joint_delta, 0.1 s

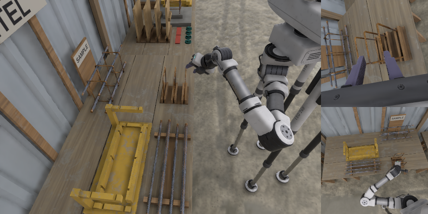R joints -65 85 61 143 82 66 38, 578 -152 228, 32 -65 -69, -76 26 -59, 38. Torso joints 611. Base. Camera 857 624 873, -9 -66 -75, -98 20 -7

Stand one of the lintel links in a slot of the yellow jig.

R498497507502507498500500 B500500500
